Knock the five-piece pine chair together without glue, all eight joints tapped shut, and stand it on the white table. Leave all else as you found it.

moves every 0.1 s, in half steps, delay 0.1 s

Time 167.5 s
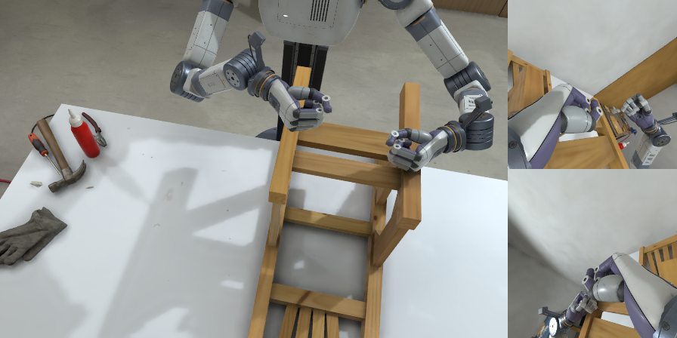C556 R542651389599503490490502401000t534565602i521542564m505540564r490537558l478537554e456708463 L571673385405502533533498595000t534435602i520458564m505460564r490462558l479463554e653707462

hold
hold
hold
hold
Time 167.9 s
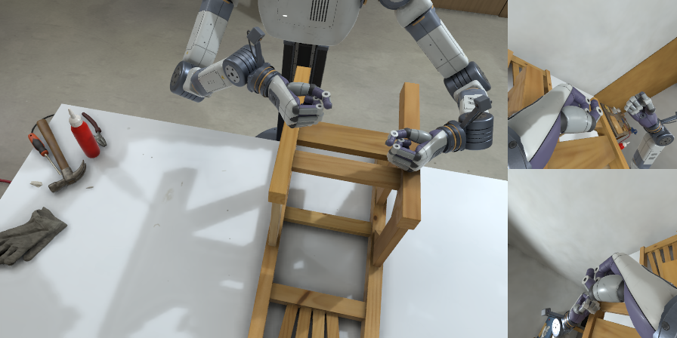C556 R542650389599501490490502401000t534565602i521542564m505540564r490537558l478537554e457708463 L570673385405502533533498595000t534435602i520458564m505460564r490462558l478463554e653707462

Ll501499501
R502500502
R506500512
R507540520
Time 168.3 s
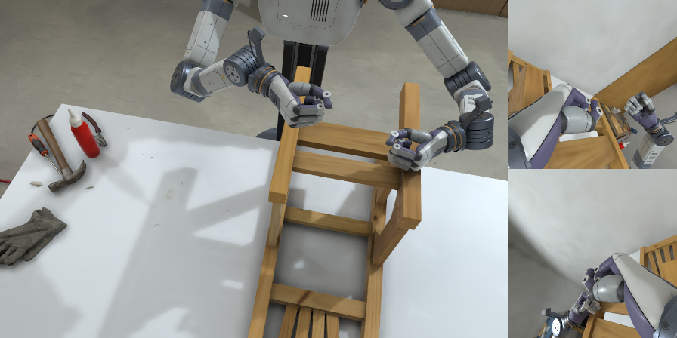C556 R542650389599501490490502401000t534565602i521542564m505540564r490537558l478537554e457708463 L570673385405502533533498595000t534435602i520458564m505460564r490462558l478462555e653707462

R506654512
R502720502e480590609
R498562500e493522530 Ll500500499
R498358496e511434424
